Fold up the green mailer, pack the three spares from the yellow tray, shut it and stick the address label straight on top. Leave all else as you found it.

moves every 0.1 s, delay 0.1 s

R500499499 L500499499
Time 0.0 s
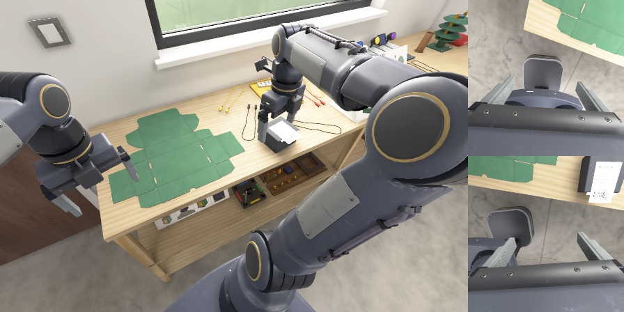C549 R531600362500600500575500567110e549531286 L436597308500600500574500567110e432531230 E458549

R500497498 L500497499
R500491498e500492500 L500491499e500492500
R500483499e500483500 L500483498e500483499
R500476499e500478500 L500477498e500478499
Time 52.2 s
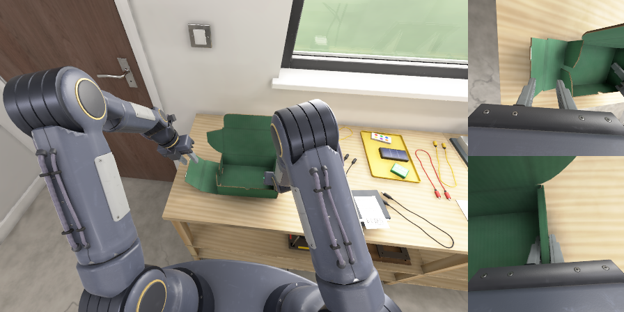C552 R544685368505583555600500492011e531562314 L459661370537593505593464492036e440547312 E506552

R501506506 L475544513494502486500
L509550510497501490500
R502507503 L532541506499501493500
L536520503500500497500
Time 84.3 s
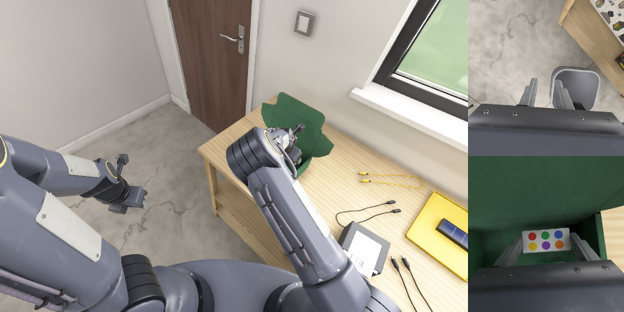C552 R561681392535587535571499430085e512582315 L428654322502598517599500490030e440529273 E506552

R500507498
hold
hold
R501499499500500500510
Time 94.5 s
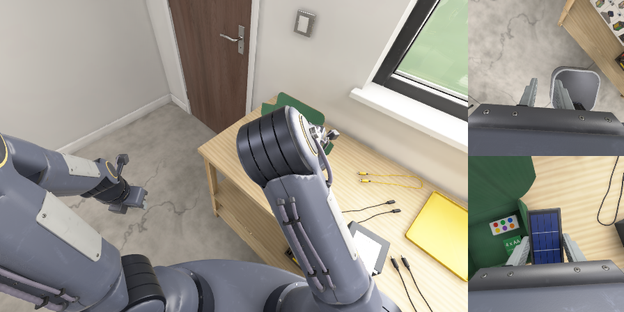C552 R566658362528594519557500418058e516555299 L428654322502598517599500490030e440529273 E506552

R458499555501488501500
R461500555501495501500
R462506553
R466512547
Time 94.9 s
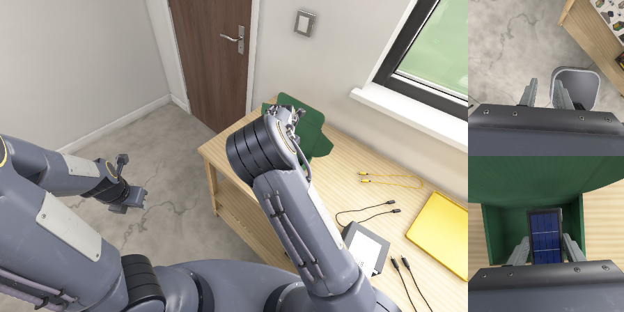C552 R547658386524594524571500430058e513566306 L428654322502598517599500490030e440529273 E506552

R481509528
hold
R502498500
hold
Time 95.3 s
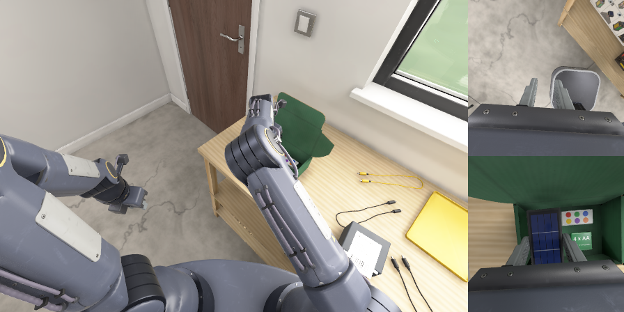C552 R538662399524594524572499430058e512577312 L428654322502598517599500490030e440529273 E506552

R502503499
R503522500
R504543500
R503549500e497531511
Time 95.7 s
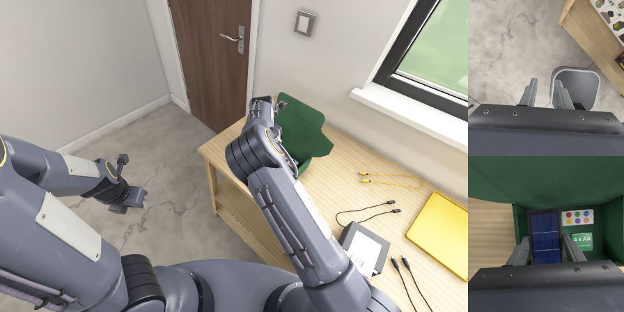C552 R538663399524594525572500430058e512579314 L428654322502598517599500490030e440529273 E506552

R502542499
R500530498
R500518499
R501508499
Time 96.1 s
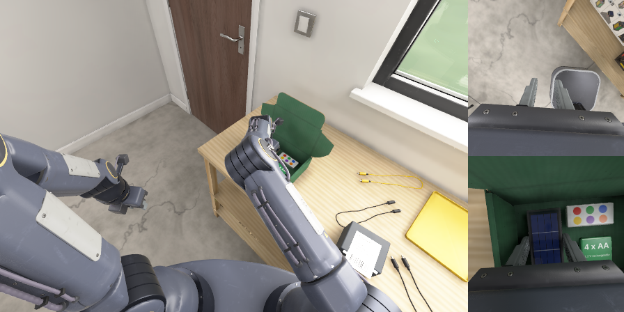C552 R539684399524594524571500430058e512591317 L428654322502598517599500490030e440529273 E506552

hold
hold
hold
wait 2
R502499499
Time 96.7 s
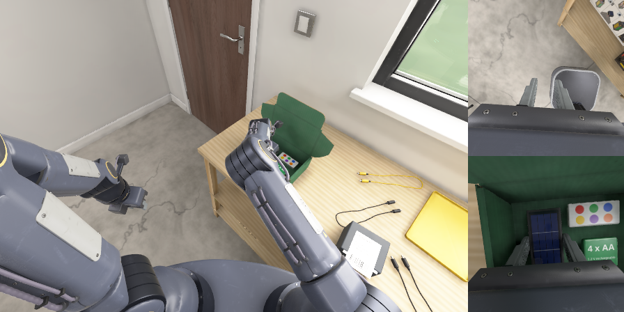C552 R539686399524594524571500430058e512592318 L428654322502598517599500490030e440529273 E506552

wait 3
R501499499500500500510
R501499499500500500508
hold
R500499499
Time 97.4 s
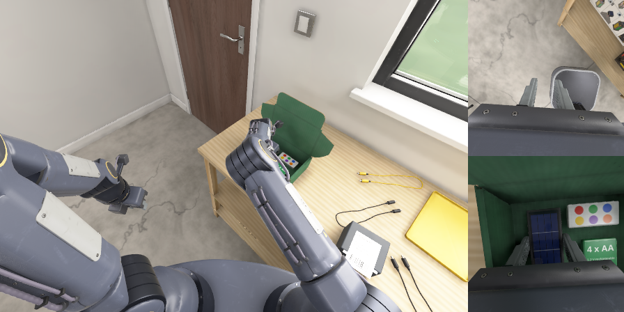C552 R539686399524594524571500430058e512592318 L428654322502598517599500490030e440529273 E506552

hold
hold
R501485499
R501459499
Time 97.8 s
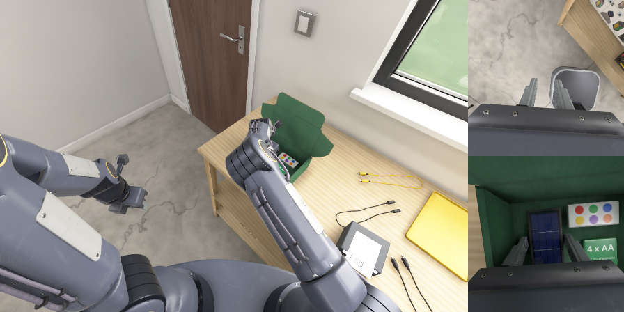C552 R539686399524594524571500430066e512592318 L428654322502598517599500490030e440529273 E506552

R502440496
R504437489
R510451475
R517472457e494461471
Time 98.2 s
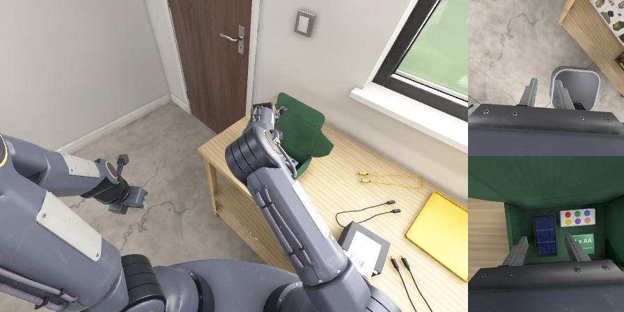C552 R540665397524594525571500430066e512578313 L428654322502598517599500490030e440529273 E506552

R522489444
R523496439
R523500439
R523501439
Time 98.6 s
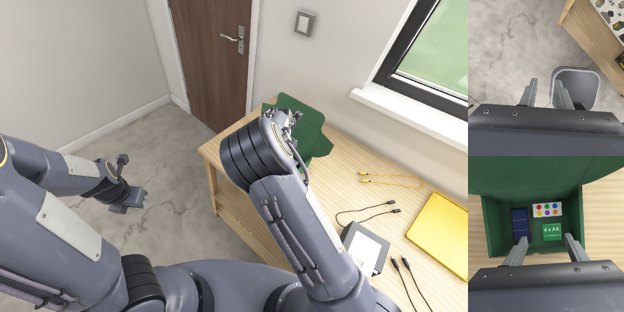C552 R547658379524594525572500430066e511560299 L428654322502599517599500490030e440529273 E506552

R518500451
R509500475
R503500494
hold
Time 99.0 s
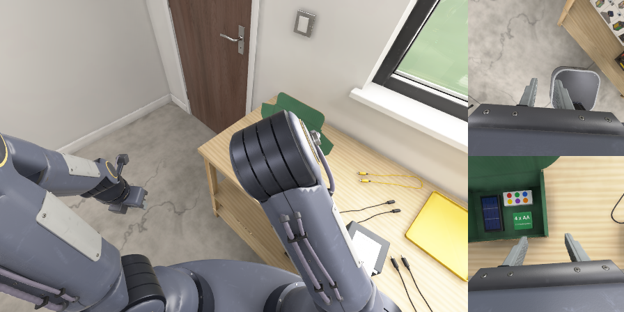C552 R554658358524594525572501430066e515550291 L428654322502598517599500490030e440529274 E506552

hold
hold
hold
B503505493
B507513482
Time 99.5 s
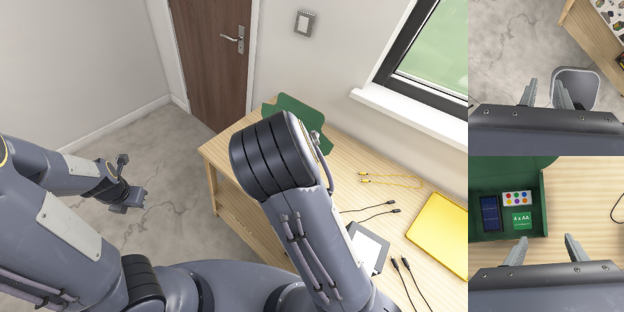C552 R555658357524594524571500430066e515550291 L428654322502598517599500490030e440529273 E506552

B512522469
B517530457
B522537447
B526544436
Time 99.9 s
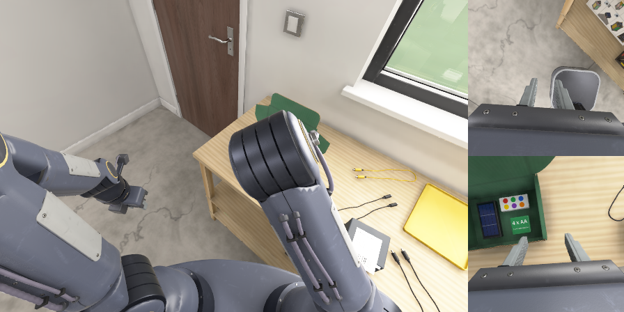C552 R555658358524594524571500430066e514551292 L428654322502598517599500490030e440529274 E506552

B529547431
B531550426
B532552424
B532553423
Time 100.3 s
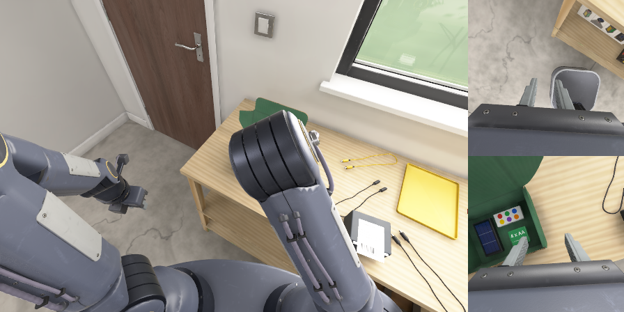C552 R555658358524594524571500430066e515551291 L428654322502598517599500490030e441529274 E506552

B532551425
B529548430
B527544435
B523538444
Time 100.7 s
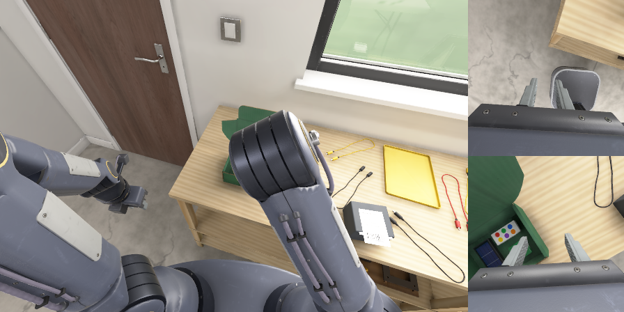C552 R555658357524594524571500430066e515550291 L428654322502599517599500490030e441529273 E506552

B518531455
B513523467
B508514480
hold
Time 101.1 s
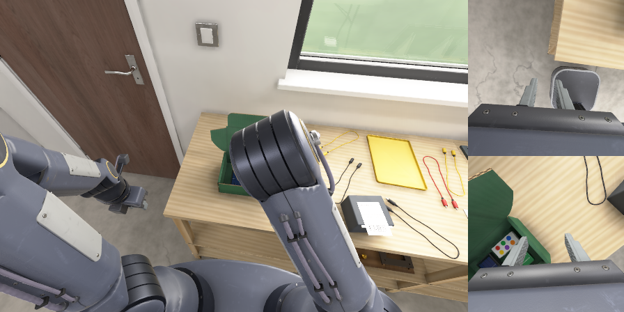C552 R555658357524594524571500430066e515550291 L428654321502599517599500490030e441529274 E506552

hold
hold
hold
hold
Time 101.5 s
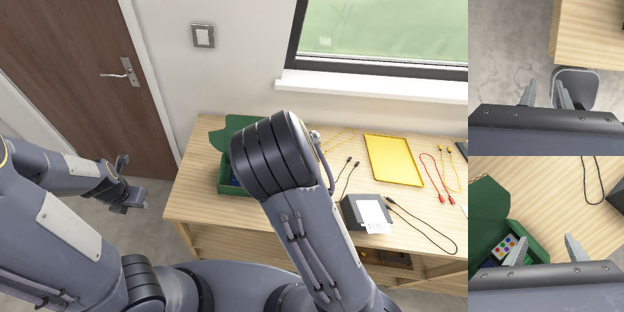C552 R555658357524594524571500430066e514550291 L428654322502598517599500490030e440529273 E506552

hold
hold
R501498499500497500485 L504498500500502500520
R504492500500485500500 L517492508501514499500
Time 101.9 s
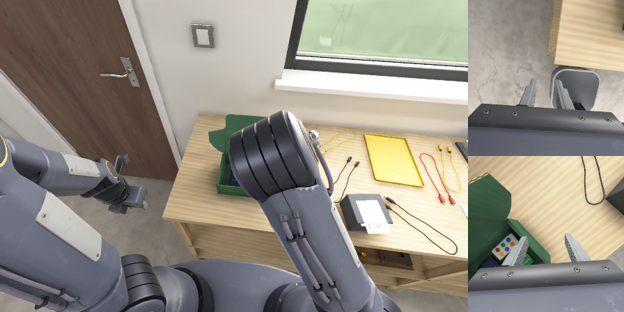C552 R555658357524594524571500430066e514550291 L428654322502598517599500490030e440529273 E506552

R507485501499471500500 L532484517501526499500
R509482501498464500500 L540481520502532499500
R509481501499462500500 L542480521502534498500
R508481501499462500500 L540481522502533497500
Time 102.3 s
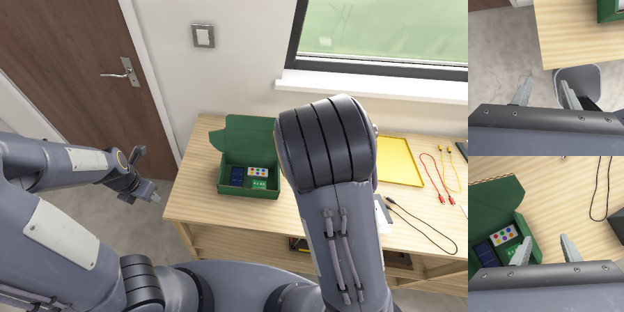C552 R556654358517594529588499453051e530542289 L437650327507598517594499465048e439529271 E506552

R507481501499463500500 L539482524501532498500
R507482501499463499500 L538483529502533498500
R507482502499462499500 L538483534502533498500
R506483504498462500500e538501497 L535486540502531498500
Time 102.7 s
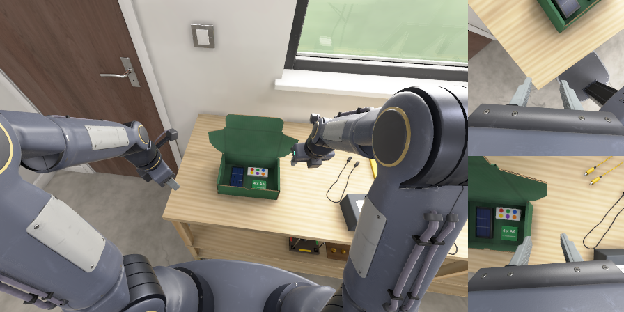C552 R559646359500595532600498507051e554535285 L453642337517598513566498425050e442529276 E506552

R505484506498462500500e530504502 L531488545501528498500e525511540
R503485510499461500500e524507508 L526492549501525498500e524515544
R501487515499461500500 L521494551501522498500e520519545
R499490522499462500500 L517496553502518498500e516524545
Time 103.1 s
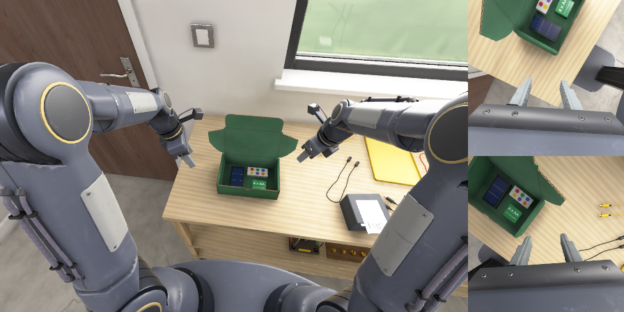C552 R562638362482595524576498565051e568536285 L469637358524597504523498403050e451534292 E506552

R496493529499463499500 L514498553502516498500
R494495536499462499500 L513498554502516499500
R492497537499465500500 L512498551501514499500
R495499524499478500500 L508498532501509499500
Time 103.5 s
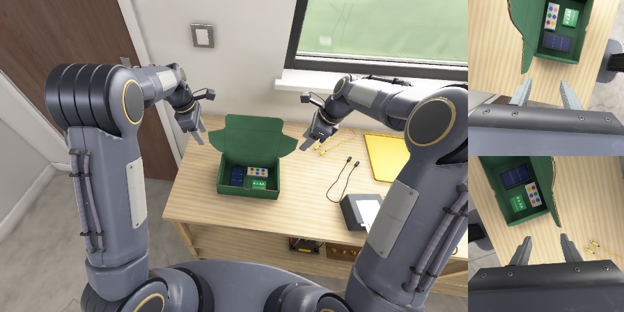C552 R561635374474596509530499595051e571545298 L475636381527596498497499400050e457545311 E506552

R498499508500492500500 L503499511
hold
hold
hold
